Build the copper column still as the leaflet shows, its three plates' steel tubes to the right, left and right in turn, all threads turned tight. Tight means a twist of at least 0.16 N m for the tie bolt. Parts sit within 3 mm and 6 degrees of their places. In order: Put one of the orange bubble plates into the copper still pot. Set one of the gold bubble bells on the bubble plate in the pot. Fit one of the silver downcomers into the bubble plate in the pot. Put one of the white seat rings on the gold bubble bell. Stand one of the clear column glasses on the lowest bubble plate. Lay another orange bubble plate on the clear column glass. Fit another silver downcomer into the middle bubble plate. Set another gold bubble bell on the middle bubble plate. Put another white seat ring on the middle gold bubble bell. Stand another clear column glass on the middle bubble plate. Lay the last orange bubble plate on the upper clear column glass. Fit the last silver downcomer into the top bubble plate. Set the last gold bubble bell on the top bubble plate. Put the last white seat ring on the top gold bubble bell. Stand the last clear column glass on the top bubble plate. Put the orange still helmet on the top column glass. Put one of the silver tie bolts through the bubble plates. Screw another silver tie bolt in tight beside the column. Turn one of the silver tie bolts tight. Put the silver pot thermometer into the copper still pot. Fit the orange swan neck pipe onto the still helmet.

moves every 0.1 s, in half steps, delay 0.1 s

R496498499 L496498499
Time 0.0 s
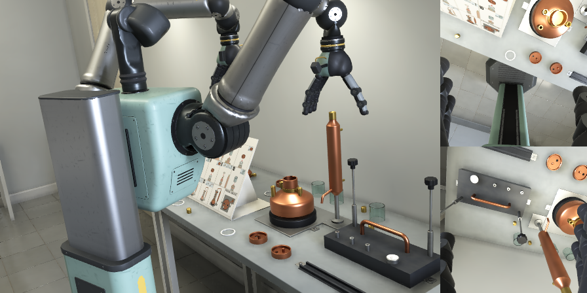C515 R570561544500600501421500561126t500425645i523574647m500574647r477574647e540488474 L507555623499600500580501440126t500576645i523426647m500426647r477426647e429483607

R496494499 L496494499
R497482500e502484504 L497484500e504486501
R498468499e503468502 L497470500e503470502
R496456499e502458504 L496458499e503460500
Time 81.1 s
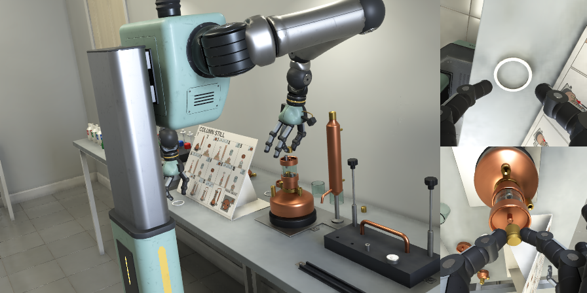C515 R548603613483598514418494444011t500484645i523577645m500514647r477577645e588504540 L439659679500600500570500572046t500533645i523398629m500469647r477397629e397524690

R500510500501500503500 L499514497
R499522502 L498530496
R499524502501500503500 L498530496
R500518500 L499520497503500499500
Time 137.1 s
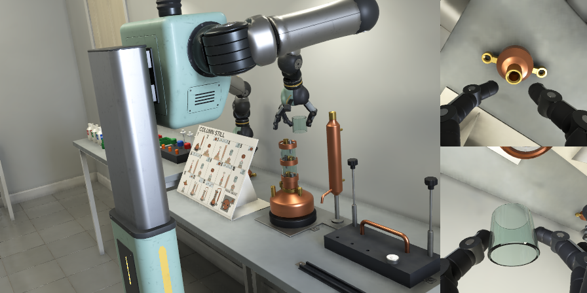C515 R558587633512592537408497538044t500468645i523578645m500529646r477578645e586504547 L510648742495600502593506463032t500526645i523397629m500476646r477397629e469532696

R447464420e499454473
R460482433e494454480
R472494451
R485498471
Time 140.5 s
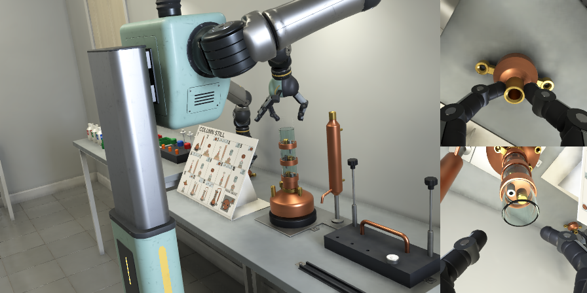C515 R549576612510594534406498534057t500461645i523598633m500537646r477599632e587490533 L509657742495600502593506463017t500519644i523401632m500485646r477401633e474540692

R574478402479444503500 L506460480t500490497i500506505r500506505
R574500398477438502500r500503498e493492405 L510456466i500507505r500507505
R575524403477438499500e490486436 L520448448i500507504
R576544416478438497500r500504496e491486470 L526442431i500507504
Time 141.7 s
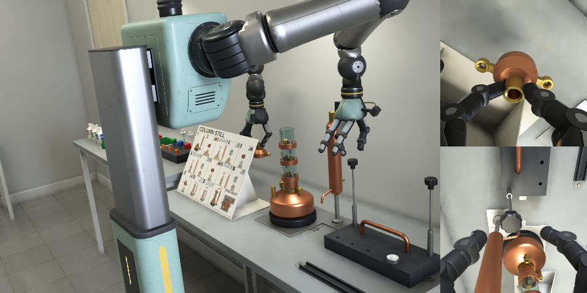C515 R588598572496600498419496442057t500461645i523602629m500537646r477603629e589496506 L526620701496600503589505454016t500518645i523422645m500484646r477414642e464514699

L523416410497516501500e532442485
L518414414499514502500e536430478
R498498499 L514412413500514500500e534426474
L512412412500516500500e531416468
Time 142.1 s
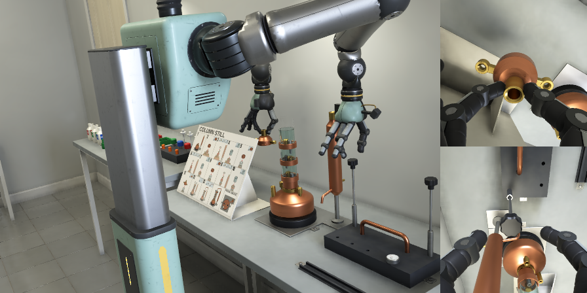C515 R587599572497600498419496441057t500461645i523602629m500537646r477603629e589496506 L531603682495600503583506445016t500518645i523422645m500484646r477414642e469502696

L509416413499514502500e530426465
L510414408499514502500e533424457
L509422406497514501500e532432454
L511428402499514502500e535442454
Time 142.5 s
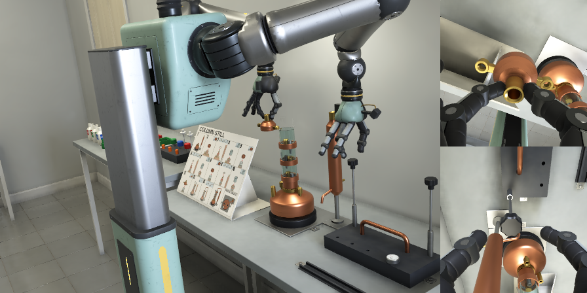C515 R587599572497600498419497441057t500461645i523602629m500537646r477603629e589496506 L534584663496600504577506436016t500518645i523422645m500484646r477414642e475484688

L514436394499514502500e541440441
L517444394500510500500e543446438
L517452389500506500500e548462438
L518460392497504501500e550478442
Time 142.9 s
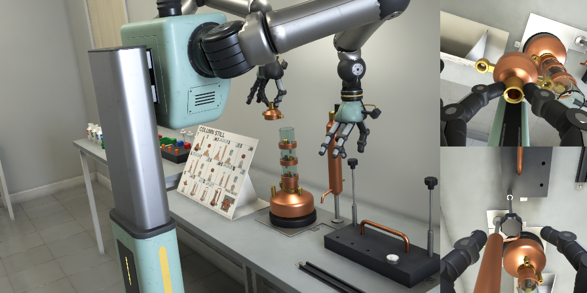C515 R588599572497600498419497441057t500461645i523602629m500537646r477603629e589496506 L538570640496600505570506429016t500518645i523422645m500484646r477414642e483471676

L518468404e545484446
L514478423
L509486446
L505492467
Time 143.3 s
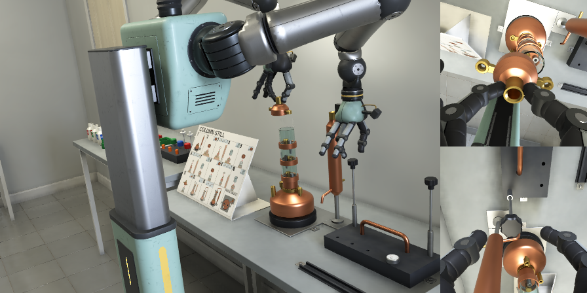C515 R588599572497600498419497441057t500461645i523602629m500537646r477603629e589496506 L542564620496600504569506428016t500518645i523422645m500484646r477414642e493466664

L501496484
hold
hold
hold
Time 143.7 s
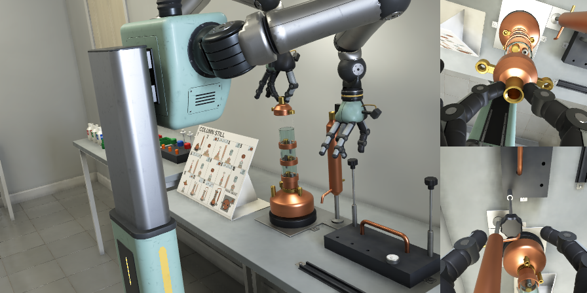C515 R588599572497600498419497441057t500461645i523602629m500537646r477603629e589496506 L544563615496600504569506428016t500518645i523422645m500484646r477414642e495466661

hold
hold
R496498502 L494498501
R495498504 L493500503
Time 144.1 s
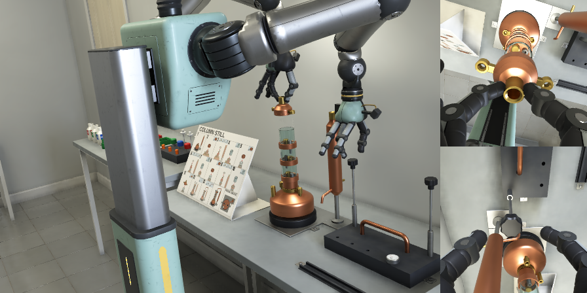C515 R588599572497600498419497441057t500461645i523602629m500537646r477603629e589496506 L544563615496600504569506428016t500518645i523422645m500484646r477414642e495466661

L495498504
hold
hold
hold
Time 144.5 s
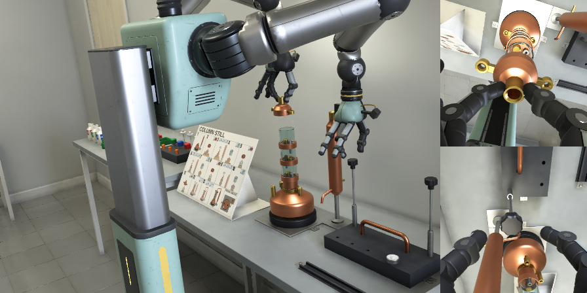C515 R587599572497600498419497441057t500461645i523602629m500537646r477603629e590496507 L543563616496600504569505428016t500518645i523422645m500484646r477414642e495466662

R497510501t500502500m500498500 L499512502
R497520501t500505500m500495500 L501528503
R499528502 L507540504496498502500
R499528502t500505500m500495500 L508544505
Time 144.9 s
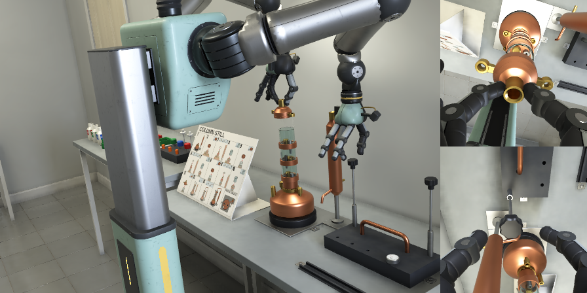C515 R587601572497600498419497441054t500463645i523602629m500535646r477603629e590497507 L544566616496600504569506428016t500518645i523422645m500484646r477414642e496468662

R497522501t500505500m500495500 L504540505499498502500
R497512501t500502500m500498500 L499528502
R496504499t500506499i500498502m500492499r500497503 L496518499
Rt500503500i500501500m500498500r500500501 L496512499
